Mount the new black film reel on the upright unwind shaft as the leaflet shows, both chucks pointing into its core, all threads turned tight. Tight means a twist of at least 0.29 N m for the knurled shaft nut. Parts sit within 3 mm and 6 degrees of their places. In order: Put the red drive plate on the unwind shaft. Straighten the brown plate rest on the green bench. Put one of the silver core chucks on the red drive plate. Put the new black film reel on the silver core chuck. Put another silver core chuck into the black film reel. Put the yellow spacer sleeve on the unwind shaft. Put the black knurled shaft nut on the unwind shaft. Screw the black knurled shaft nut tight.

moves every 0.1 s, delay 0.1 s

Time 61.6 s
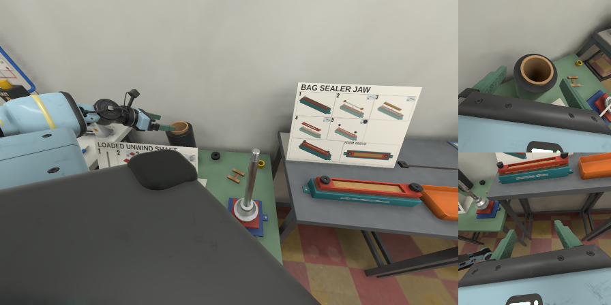C545 R615598235494559580600499508078e598544122 L432595392557557559572500430110e369538294 E546545

R540514461501513500500
R537515462501513499500
R533515464501513499500
R524512472501511500500
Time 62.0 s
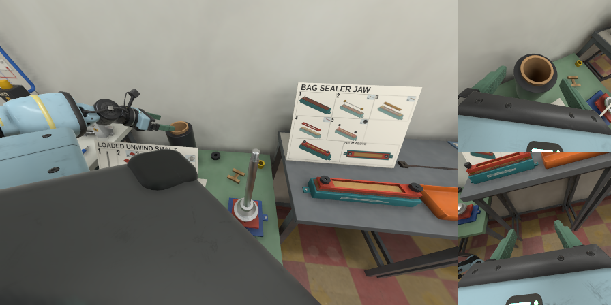C545 R632604219511558581599499488078e592537116 L432595392557557559572500430110e369538294 E546545

R515509481500507500500
R507505491500503500500
hold
hold
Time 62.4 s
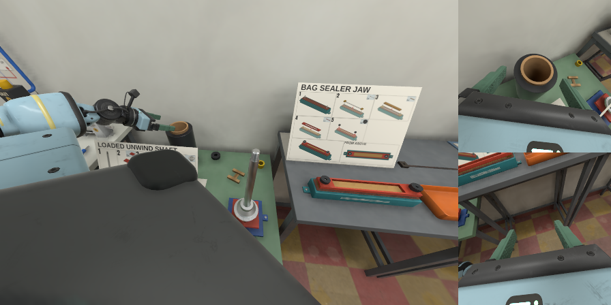C545 R638607212518558580598499479078e589537114 L432595392557557559572500430110e369538294 E546545

hold
hold
hold
L508506504
L516512509500499500500
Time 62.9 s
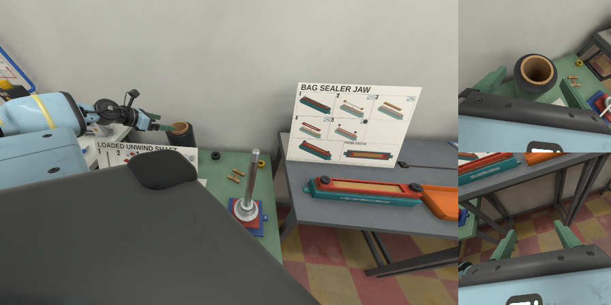C545 R638607212518558580598499479078e589537114 L432596393557557559572500430110e369538294 E546545

R500500500 L521517514
L521517515
L516515514501500500500
L511511511
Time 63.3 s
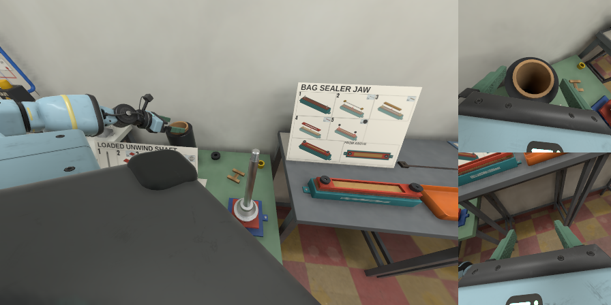C545 R638607212518558580598499479078e589537114 L441603398557557559572500431110e373537305 E546545

L506506506
L502502502
hold
hold
L500500500500500500466
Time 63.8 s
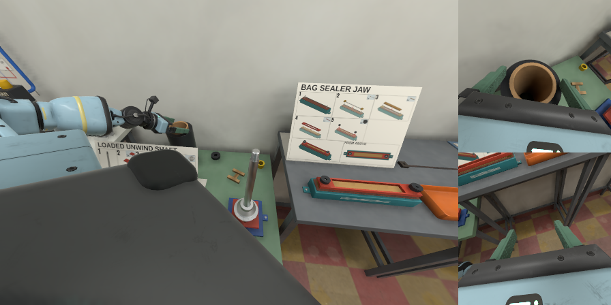C545 R638607212518558580598499479078e589537114 L443605401557557560572500431110e376538309 E546545

hold
hold
hold
L500498500
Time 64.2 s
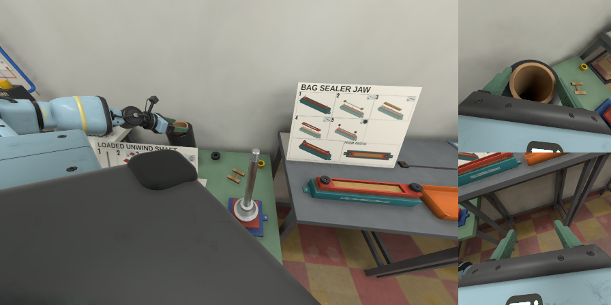C545 R638607212518558580598499479078e589537114 L443605401557557560572500431089e376538309 E546545

L500489500
L501477499500501500500
L509461498501506499500e495500491
L517451493502510499500e494505490
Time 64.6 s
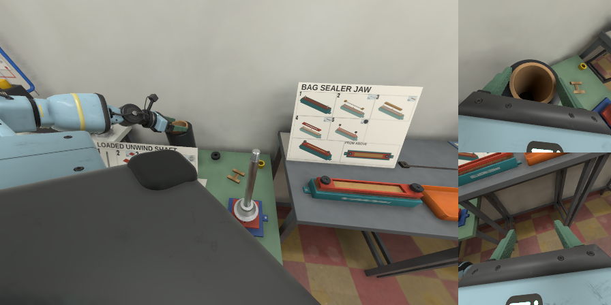C545 R638607212518558580598499479078e589536113 L444602400557558558572500430089e376536308 E546545

L524449490502513499500e497503495
L527450488501514499500e500501500
L529452487501514499500e502502504
L529452485501514499500
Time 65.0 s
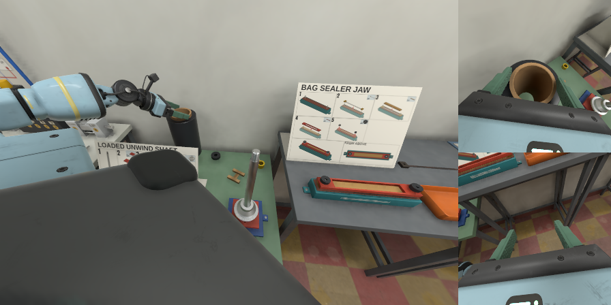C545 R638607212518558580598499479078e589537114 L453583396567558546557499418089e375537307 E546545

L529452483502515499500
L530453481502515499500
L530454480501515499500
L530454478501515498500
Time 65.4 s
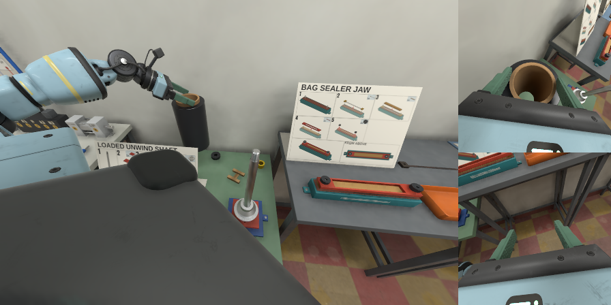C545 R638607212518558580598499479078e589537114 L465564389576558530537500407089e377538311 E546545

L529454477501515498500
L528455475501515498500
L528456473501515499500
L527456473501514499500
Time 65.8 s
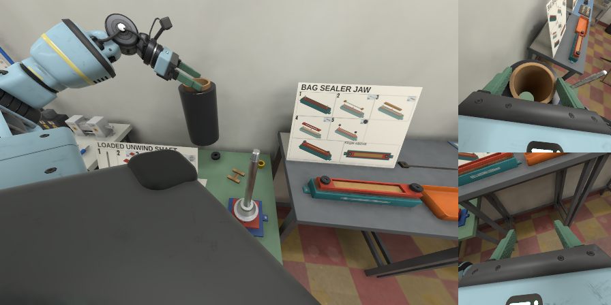C545 R638607212518558580598499479078e589537114 L478546379581557511515499401089e383539320 E546545

L527457472501514498500
L526458470500514498500
L526459468500514498500
L525460467501513498500e531498525
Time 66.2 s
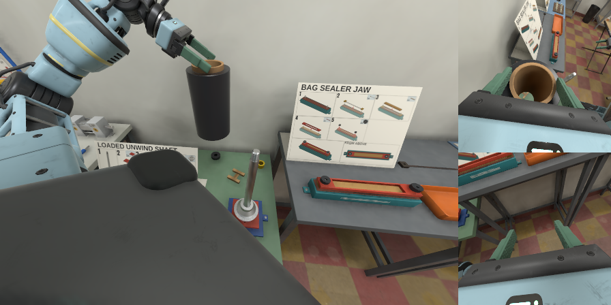C545 R638607212518558580598499479078e589537114 L489529367581558493492499400089e394540331 E546545

L525462465501513499500e533493523
L525463464500513499500e532490520
L524466463500512499500
L523467462500511498500
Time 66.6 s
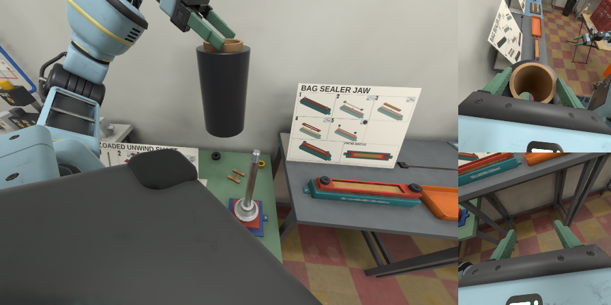C545 R638608212518558580598499479078e589537114 L501515352578558477473499404089e409538342 E546545

L522469460500509498500
L520475462500508499500
L515482470500506499500
L509490479500504498500
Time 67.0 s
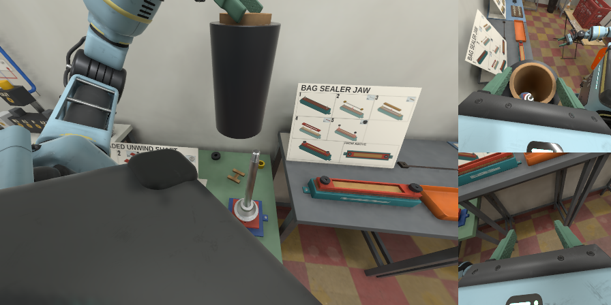C545 R638608212518558580598499479078e589537114 L510503336574557466459499409089e423533347 E546545

L504494490
hold
L499497500500500500500
hold
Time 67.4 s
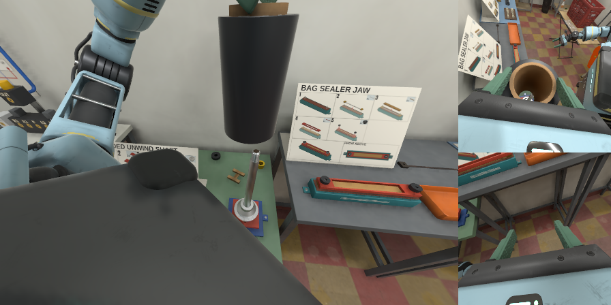C545 R638608212518558580598499479078e589537114 L513501330574557463456500410089e426532348 E546545

L499497498
L503496490500500499500
L507496479501500500500
L511498469503500501500e510490500
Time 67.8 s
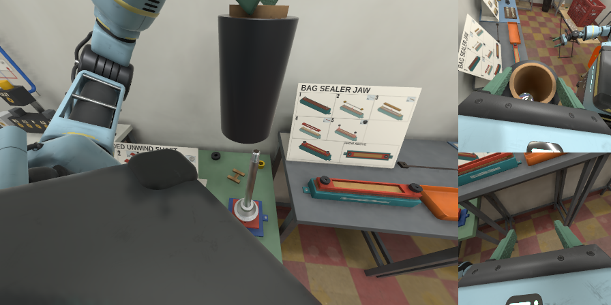C545 R638608212518558580598499479078e589537114 L514501328573557464456500410089e427531348 E546545

L513500466503500501500e509491500
L509507477e502497500
L503516490501501500500
L499517498
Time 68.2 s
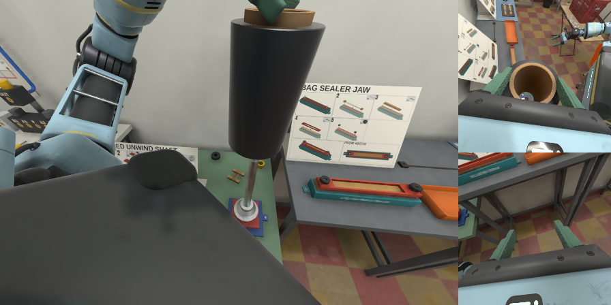C545 R638608212518558580598499479078e589537114 L519504316572560466456502410089e429528349 E546545

L498518501
L498520500
L499524500
L499531500
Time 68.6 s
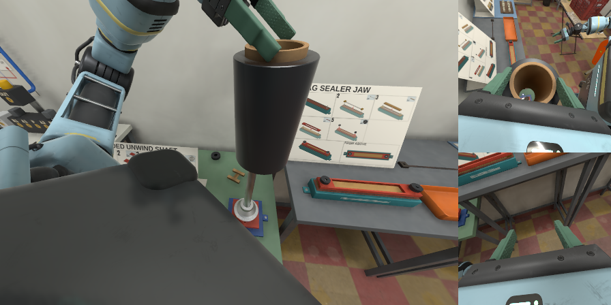C545 R638608212518558580598499479078e589537114 L519513316572560466455503411089e425533348 E546545

L499537500
L499543499
L498547499
L498548499500500500500
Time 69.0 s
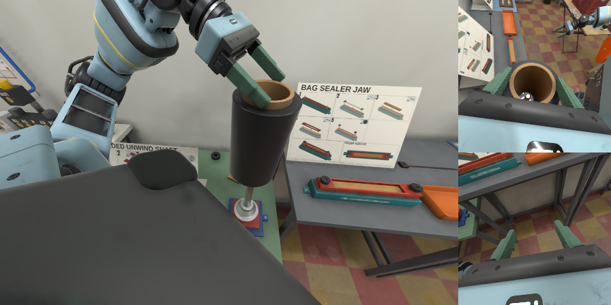C545 R638608212518558580598499479078e589537114 L519531316572560466455503411089e416540345 E546545

L498548500
L499547500
L499548500
L499548500
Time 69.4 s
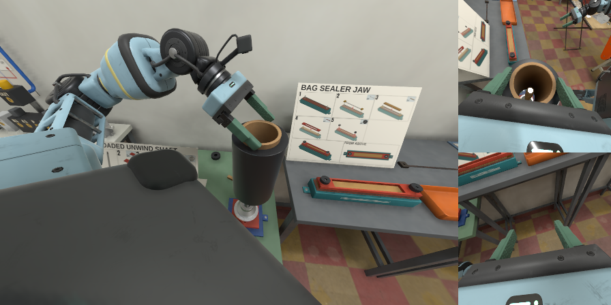C545 R638608212518558580598499479078e589537114 L519554316572560466455504411089e406545341 E546545

L498547499
L498543499
L499538499
L499528499
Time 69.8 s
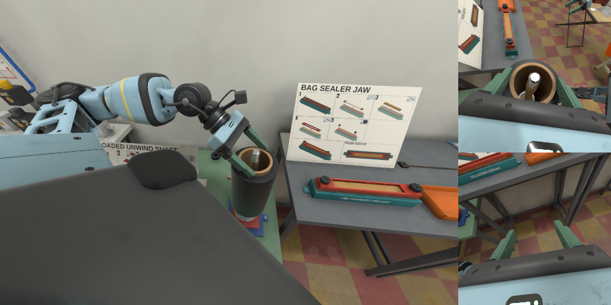C545 R638608212518558580598499479078e589537114 L519575316573560466455503411088e402548338 E546545

L499518499
L499512500
L499509500500500500500
L498504499
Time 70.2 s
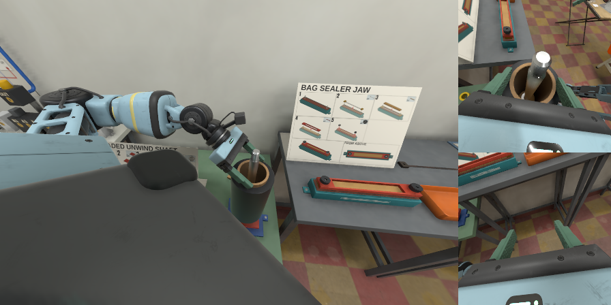C545 R638608212518558580598499479078e589537114 L519586316573560466455503411088e402550338 E546545

hold
hold
hold
L499497501500500499500
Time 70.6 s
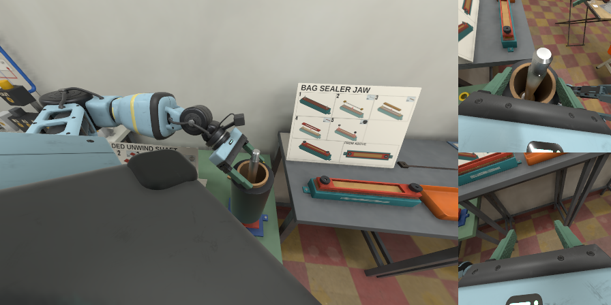C545 R638608212518558580598499479078e589537114 L519586316573559466456503410088e402550338 E546545

hold
L500497500500500500500
hold
hold
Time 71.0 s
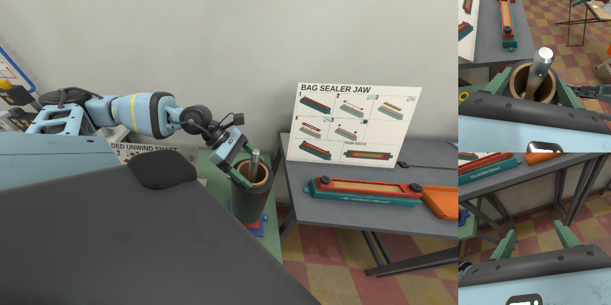C545 R638608212518558580598499479078e589537114 L519586316573559465456503410088e402550337 E546545

hold
L499497500
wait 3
L500500499500500500522
hold
hold
L499501500
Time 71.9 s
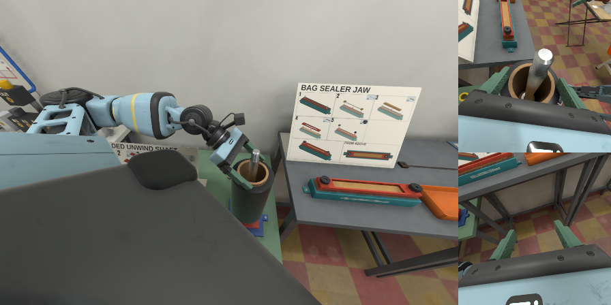C545 R638608212518558580598499479078e589537114 L519586316573559465456503410104e402550338 E546545

L497499501500500501500
L490495504501500502500
L482489508
L476482512501499500500
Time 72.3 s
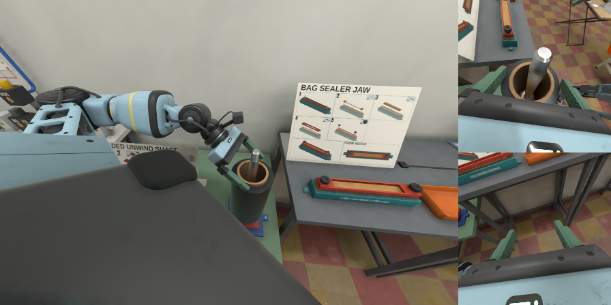C545 R638608212518558580598499479078e589537114 L517585317572560466456503410110e400549337 E546545

L471477517501496500500
L466475523501491502500
L462476528501487504500
L459481530501485504500
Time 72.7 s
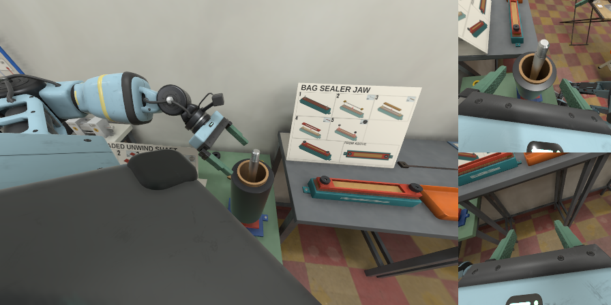C545 R638608212518558580598499479078e589537114 L505576324574562472462503408110e388538326 E546545

L458487532501483505500e475480460
L459492533501483506500e480485464
L460497533501483506500e485485468
L461502532501483506500e489485472
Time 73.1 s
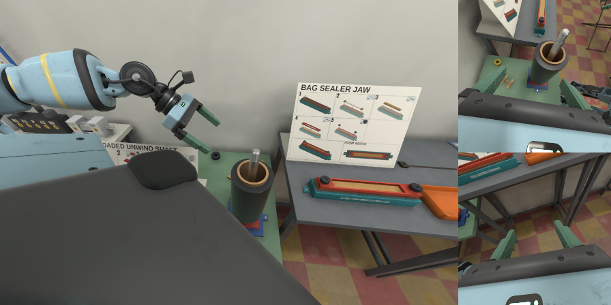C545 R638607212518558580598499479078e589537114 L487570338573568491486503401110e377529309 E546545

L462506530500483507500e493485477
L463509529500483507500e496485481
L463511529500483507500e498486484
L463513528499483507500
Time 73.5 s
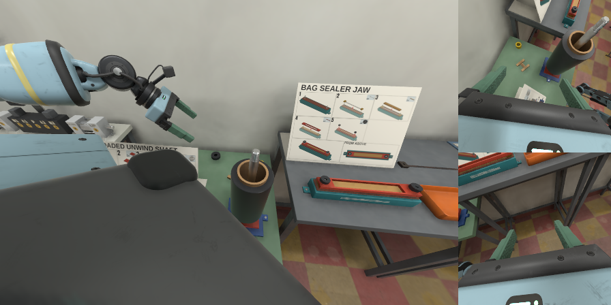C545 R638608212518558580598499479078e589537114 L470572352566574510511503401110e374522298 E546545

L464515526498483507500
L464517526498483507500
L465519525498483507500
L465520524497483507500
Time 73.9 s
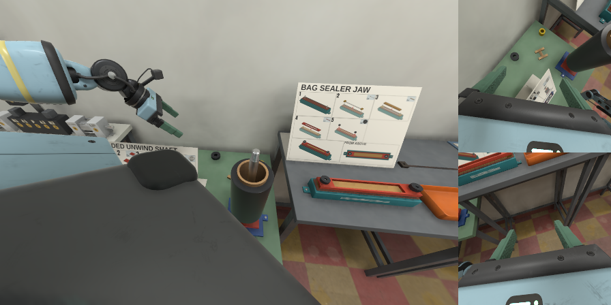C545 R638607212518558580598499479078e589537114 L454579364554581523536503407110e375516295 E546545

L465522523497483506500
L465523523497483506500
L466525522496483506500e507496514
L466527521495483506500
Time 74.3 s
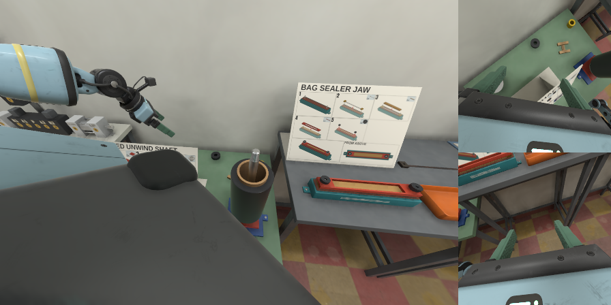C545 R638607212518558580598499479078e589537114 L439588374539587531559503419110e378511298 E546545

L465529521495483506500
L465531520494483505500
L465533520494484505500
R500500500 L465536519494484505500
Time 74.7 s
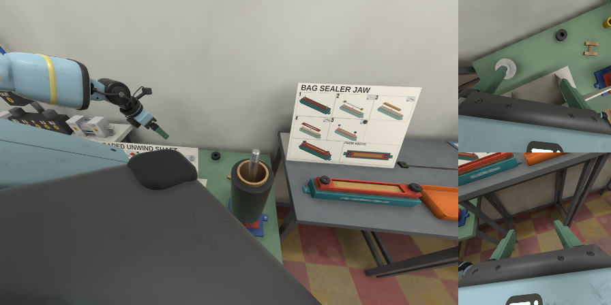C545 R638608212518558580598499479078e589537114 L424601384523592531577502437110e381512306 E546545

L466538518494485504500
L468539517494486503500
L471542516494487503500
L476542515494490503500
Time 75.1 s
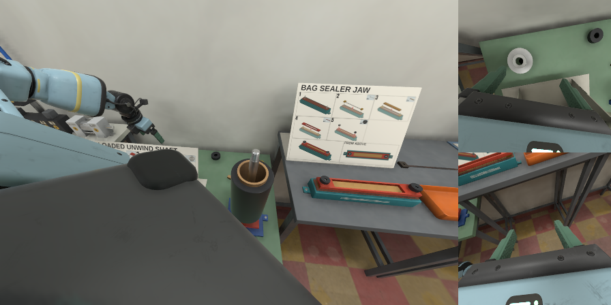C545 R638608212518558580598499479078e589537114 L409618392511596526590501455110e384521317 E546545

L483539513496494502500
L491530509498498501500
L497519505
L499508502500501501500
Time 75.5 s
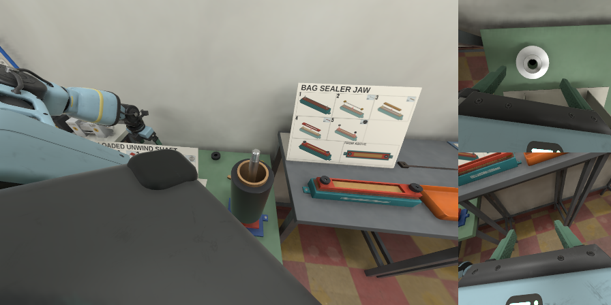C545 R638608212518558580598499479078e589537114 L401635397507598520594501465110e388534325 E546545

L500502500
hold
hold
L500509503500500499468
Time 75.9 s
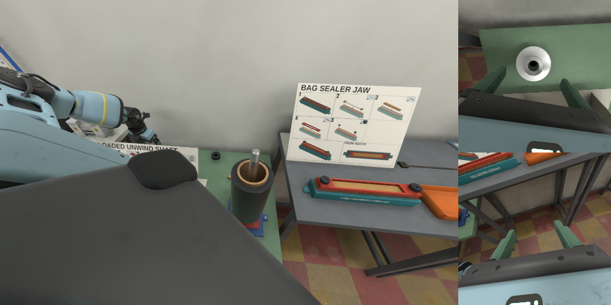C545 R638608212518558580598499479078e589537114 L401637398506598520593502464110e389536326 E546545

L500518506
L501525508
L501526508500500499500
L502523506
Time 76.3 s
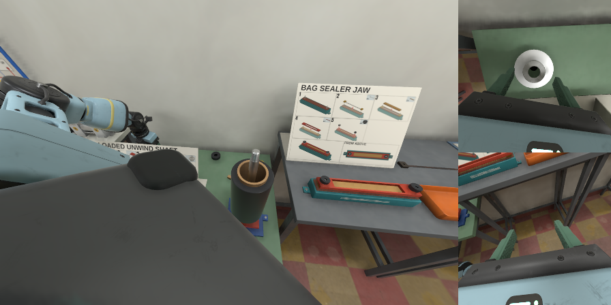C545 R638608212518558580598499479078e589537114 L401645400507598520593500464078e391542329 E546545

L501516505
L501509503
hold
hold
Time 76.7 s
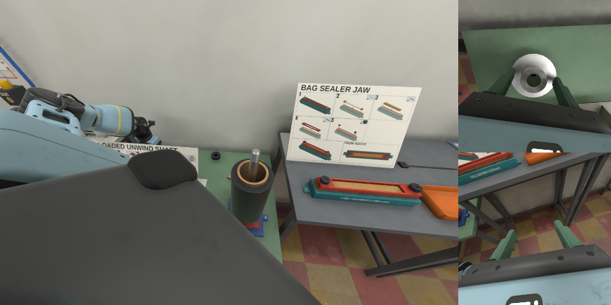C545 R638608212518558580598499479078e589537114 L402651402508598520593500464078e393548331 E546545

hold
L500499500500500500460
L500500500500500500460
L500500500500500500460
hold
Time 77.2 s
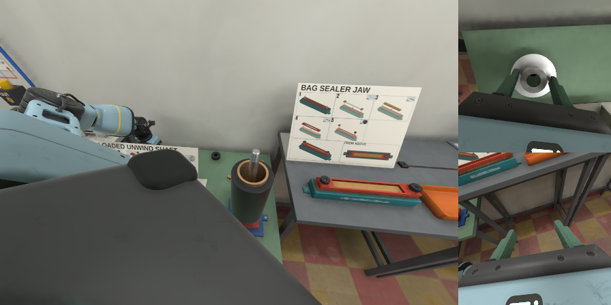C545 R638608212518558580598499479078e589537114 L402651402508598520593500464054e393548331 E546545

hold
hold
L500494499
L500484500
L502470500500499500500
